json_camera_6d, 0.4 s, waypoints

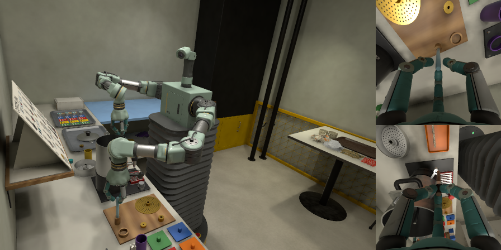R -375 49 1287, -6 92 38, 100 7 -1, 8, tips 0 -11 146, 10 6 146, -11 6 146. L -296 310 977, -12 93 35, 64 34 -69, 22, tips 0 19 147, 17 -10 147, -17 -9 146. Base. Camera 1573, 12 -93 -35
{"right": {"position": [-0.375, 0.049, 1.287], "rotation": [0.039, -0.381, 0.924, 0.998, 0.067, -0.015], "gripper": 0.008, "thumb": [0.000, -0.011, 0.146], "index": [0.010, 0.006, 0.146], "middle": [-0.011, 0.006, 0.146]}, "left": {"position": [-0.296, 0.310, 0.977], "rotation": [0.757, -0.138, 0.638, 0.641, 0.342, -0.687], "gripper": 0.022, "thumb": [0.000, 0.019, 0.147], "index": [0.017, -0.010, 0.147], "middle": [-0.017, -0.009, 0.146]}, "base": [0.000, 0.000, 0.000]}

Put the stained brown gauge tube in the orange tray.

{"right": {"position": [-0.372, 0.043, 1.285], "rotation": [0.036, -0.352, 0.935, 0.993, 0.119, 0.006], "gripper": 0.000, "thumb": [0.000, -0.009, 0.145], "index": [0.006, 0.004, 0.144], "middle": [-0.007, 0.004, 0.144]}, "left": {"position": [-0.296, 0.310, 0.977], "rotation": [0.757, -0.137, 0.638, 0.641, 0.341, -0.687], "gripper": 0.023, "thumb": [0.000, 0.019, 0.147], "index": [0.017, -0.010, 0.147], "middle": [-0.017, -0.009, 0.147]}, "base": [0.000, 0.000, 0.000]}
